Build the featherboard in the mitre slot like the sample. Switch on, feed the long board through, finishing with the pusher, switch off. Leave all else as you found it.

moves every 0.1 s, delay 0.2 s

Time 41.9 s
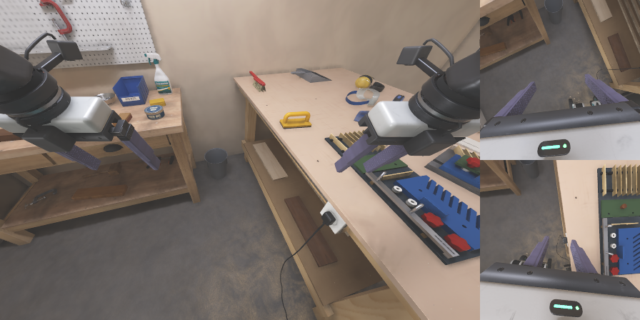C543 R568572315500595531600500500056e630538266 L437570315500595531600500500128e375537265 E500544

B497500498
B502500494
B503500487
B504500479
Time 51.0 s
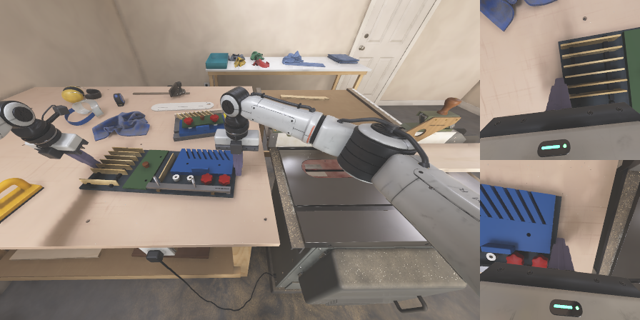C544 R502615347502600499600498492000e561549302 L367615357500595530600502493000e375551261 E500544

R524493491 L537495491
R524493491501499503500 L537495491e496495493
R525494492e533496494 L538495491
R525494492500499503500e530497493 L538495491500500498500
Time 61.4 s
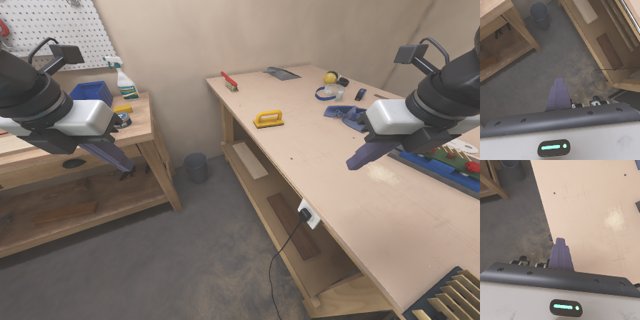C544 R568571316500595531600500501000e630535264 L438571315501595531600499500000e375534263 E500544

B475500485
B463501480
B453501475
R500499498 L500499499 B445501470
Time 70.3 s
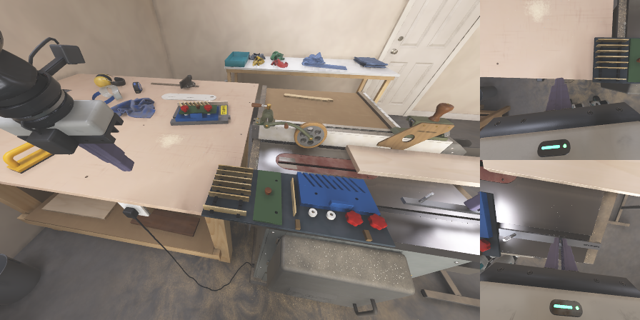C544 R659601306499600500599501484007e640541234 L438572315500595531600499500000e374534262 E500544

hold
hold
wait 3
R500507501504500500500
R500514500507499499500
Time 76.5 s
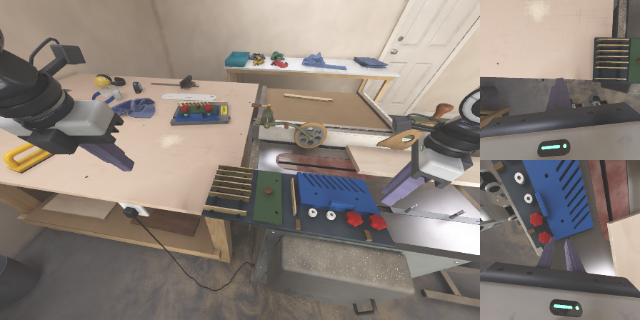C544 R602598311500600500561500579026e637544247 L438572315500595531600500500000e375534262 E500544

R456501503500477501500
R472502502500485501500
R487502501500493501500
R496501501500498501500
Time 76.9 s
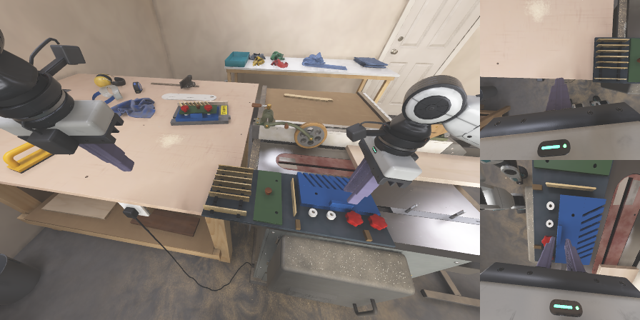C544 R578598313501600500522499598026e631547262 L438572315500595531600499500000e375534262 E500544

hold
R500500500
hold
hold
hold
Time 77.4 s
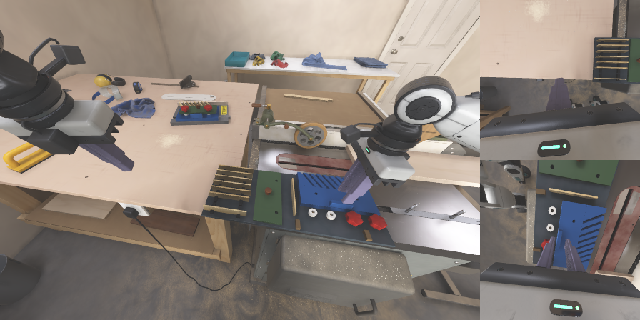C544 R574598313500600500515500599026e629548265 L438572315500595531600499500000e375534262 E500544

R500512499
R499524498500501499500
R499527498
R499523499500500500500
R500514500
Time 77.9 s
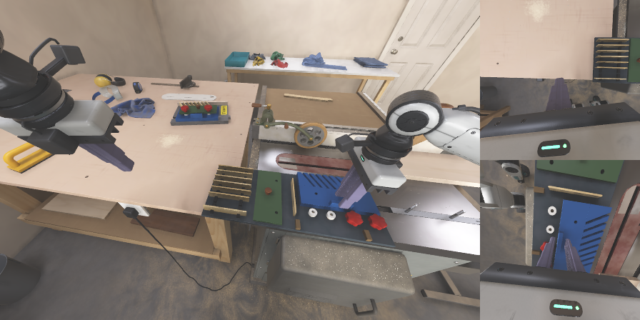C544 R574605313500600500516500599026e630550264 L438572315500595531600499500000e375534262 E500544

hold
hold
hold
R500500500500500500474
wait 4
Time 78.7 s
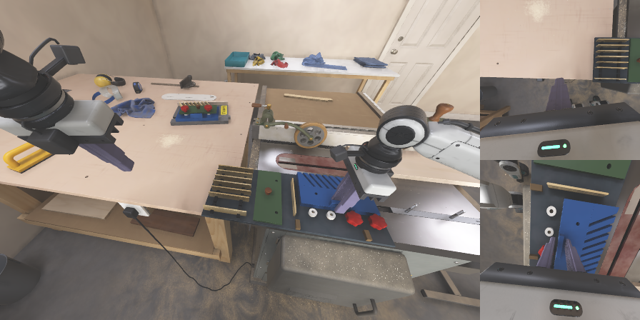C544 R574610312500600500516500599026e630552263 L438572315500595531600499500000e375534262 E500544

hold
R500492500e500495501
R500479500e500489503
R502468500
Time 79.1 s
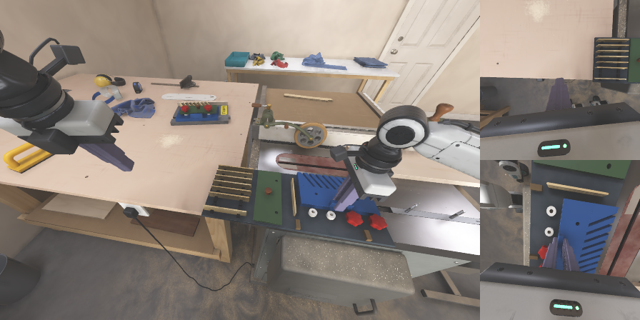C544 R574610312500600500516500599012e630552263 L438572315500595531600499500000e375534262 E500544

R506463499
R519469497
R537482494
R551491491
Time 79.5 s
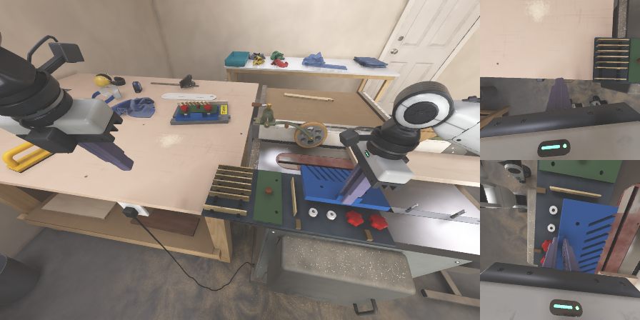C544 R575598312500600500516500599012e630547264 L438571315500595531600499501000e375534262 E500544

R558496489
R561498489
R562499489
R562499489
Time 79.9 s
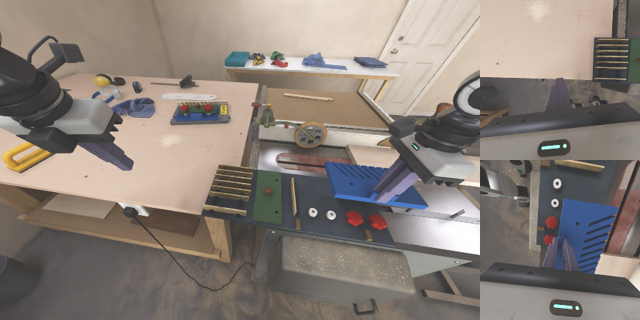C544 R595593309499600500516501599012e637543248 L438571315500595531600499500000e374534262 E500544

R562498489
R559498489
R555499490
R542504493
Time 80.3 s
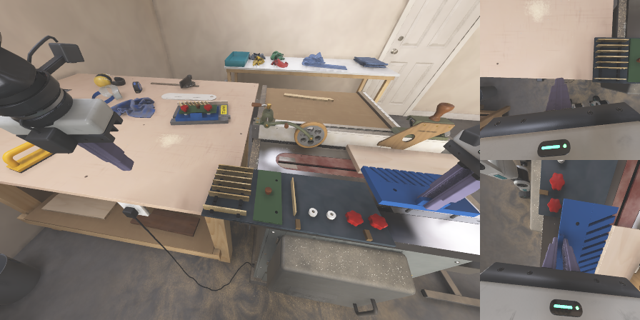C544 R619593304499600499516501599012e640540232 L438571315500595531600499500000e375534262 E500544

R522511497
R507512499
hold
hold
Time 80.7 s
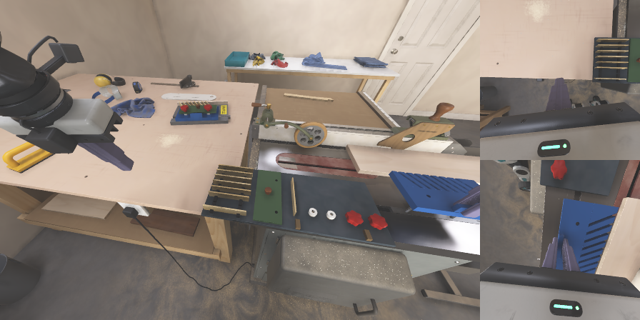C544 R641596300499600500516501599012e640539226 L438571315500595531600499500000e374534262 E500544

hold
hold
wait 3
R499504501
R499509502502499500500
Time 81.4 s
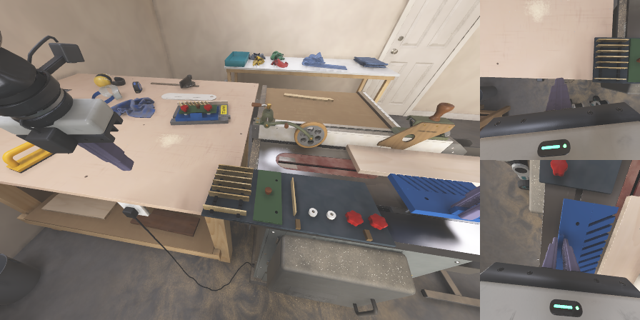C544 R641597300500600499516501599012e640539226 L438571315500595531600499500000e375534262 E500544

R500508501
R500505500
R500504500
R500503500
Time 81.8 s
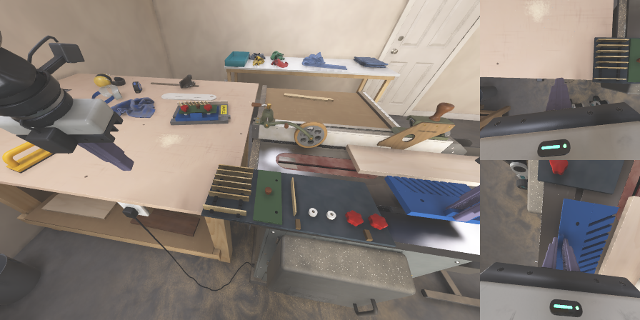C544 R641601301500600500515500599012e640539225 L438571315500595531600499500000e375534262 E500544

R500501500
hold
hold
hold
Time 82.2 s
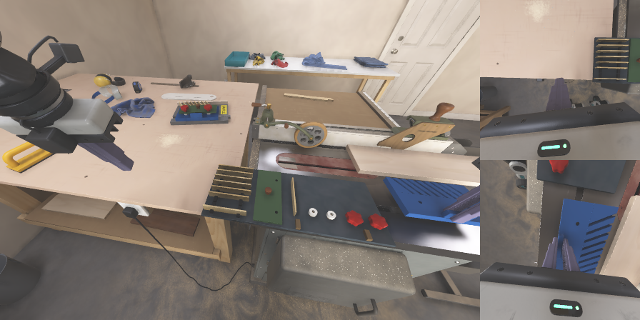C544 R641603301500600500515500599012e640539225 L438571315500595531600499500000e375534262 E500544

hold
R500506500
R499514500
R499517500
R499515501
R499511501
R499507500
